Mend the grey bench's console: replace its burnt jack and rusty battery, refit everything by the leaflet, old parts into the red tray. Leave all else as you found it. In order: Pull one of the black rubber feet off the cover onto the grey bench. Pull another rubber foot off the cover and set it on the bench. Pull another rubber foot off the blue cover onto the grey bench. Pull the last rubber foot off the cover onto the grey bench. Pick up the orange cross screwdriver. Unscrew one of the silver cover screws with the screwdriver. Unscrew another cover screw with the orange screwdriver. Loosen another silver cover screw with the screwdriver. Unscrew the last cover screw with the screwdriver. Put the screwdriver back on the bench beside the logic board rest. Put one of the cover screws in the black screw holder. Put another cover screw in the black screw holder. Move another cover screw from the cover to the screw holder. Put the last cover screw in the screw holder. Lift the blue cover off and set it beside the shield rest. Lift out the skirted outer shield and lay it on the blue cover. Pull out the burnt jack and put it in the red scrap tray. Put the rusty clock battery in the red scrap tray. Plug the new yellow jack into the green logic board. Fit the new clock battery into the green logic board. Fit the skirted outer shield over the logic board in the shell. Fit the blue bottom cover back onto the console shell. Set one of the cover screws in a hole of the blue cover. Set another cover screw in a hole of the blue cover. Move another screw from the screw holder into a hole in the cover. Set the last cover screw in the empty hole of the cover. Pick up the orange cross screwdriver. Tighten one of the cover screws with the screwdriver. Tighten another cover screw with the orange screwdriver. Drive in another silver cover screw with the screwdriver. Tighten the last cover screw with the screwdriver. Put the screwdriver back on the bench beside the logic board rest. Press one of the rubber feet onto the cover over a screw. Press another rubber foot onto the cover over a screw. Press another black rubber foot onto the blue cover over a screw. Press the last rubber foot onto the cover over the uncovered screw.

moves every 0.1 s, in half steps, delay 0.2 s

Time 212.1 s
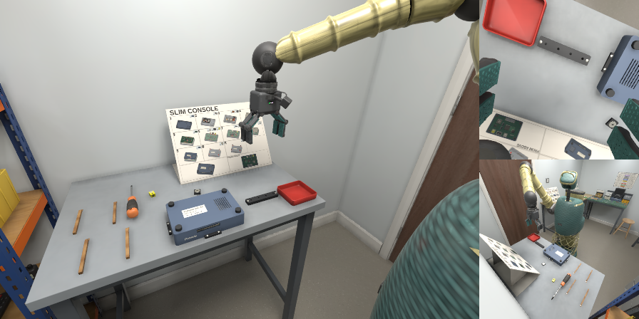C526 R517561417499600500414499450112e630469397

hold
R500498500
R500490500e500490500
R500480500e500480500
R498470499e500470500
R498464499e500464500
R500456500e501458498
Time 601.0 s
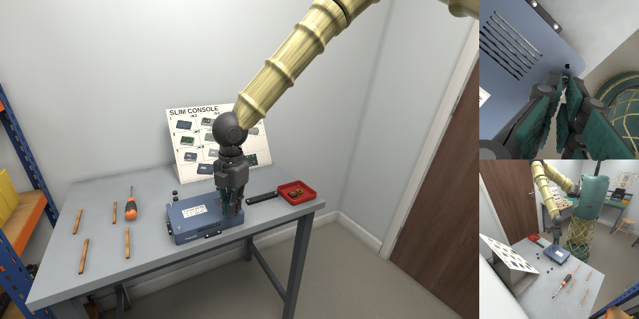C526 R493599377500600500580500440007e575455388

R513504514
R510504512
R503506504
R498506499
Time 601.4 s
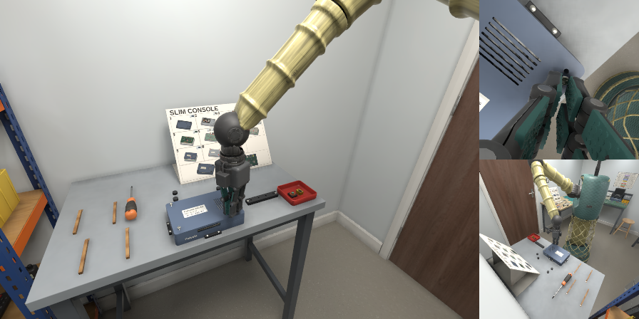C526 R494600379500600500580500440007e577455389

R499506497
R501504498502500501500
R501504498
R498502499
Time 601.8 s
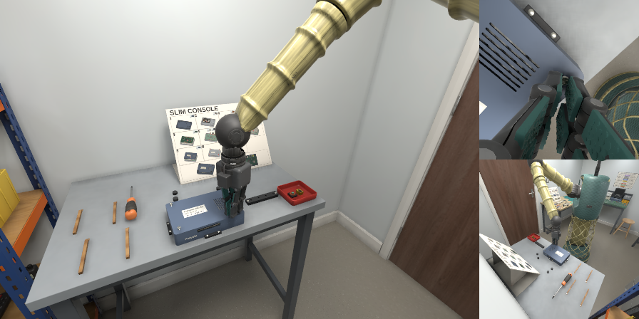C526 R494601379500600500580500440007e576456389

hold
R498502499
hold
hold
R500502500500500500509
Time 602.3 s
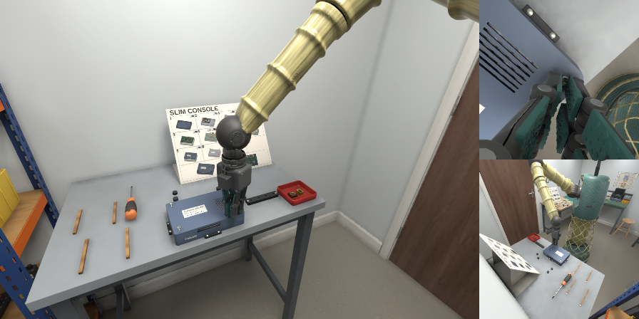C526 R494602379500600500580500440007e575456389

hold
hold
R498498499
R496492500500478500500
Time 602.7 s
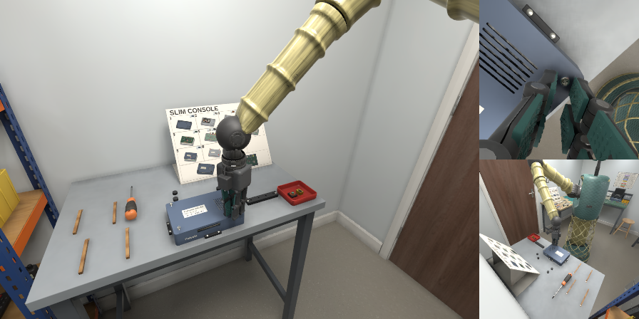C526 R494602379500600500580500440016e575456389

R488480501500438500500
R478474504498408499500
R463476505498398499500
R449480507500398500500
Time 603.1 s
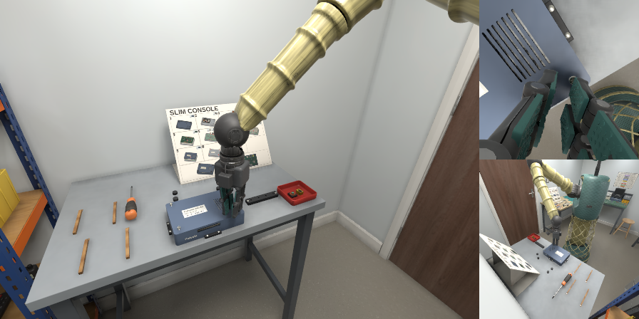C526 R492598380500600500597500475016e578458391

R438482510500400500500
R428482512500402500534
R421486512500402500500
R416488514500402500500
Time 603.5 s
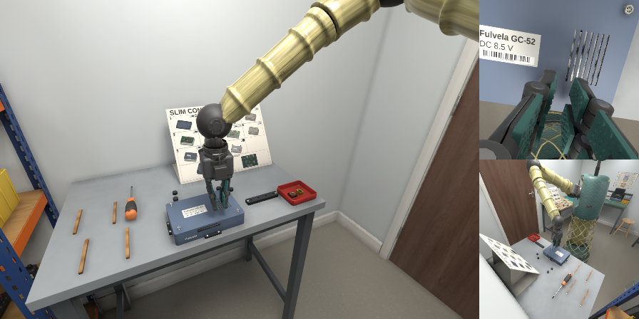C526 R479594382500600500588500548019e575465393

R410490516500404500500
R408492515499406502500
R407494517499406502500
R407496517500406500500
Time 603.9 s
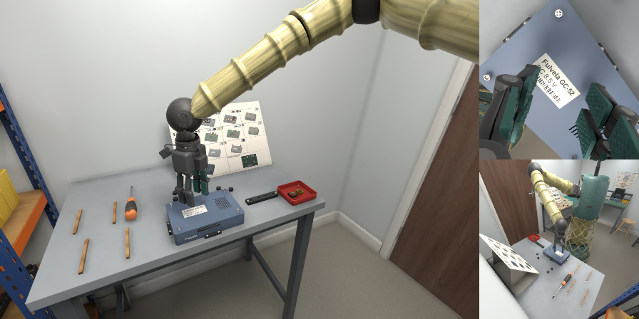C526 R460592385501600500535500594050e563474393

R407498517500408500500
R406500516499406502500
R411502514501406503500
R416504514501406503500
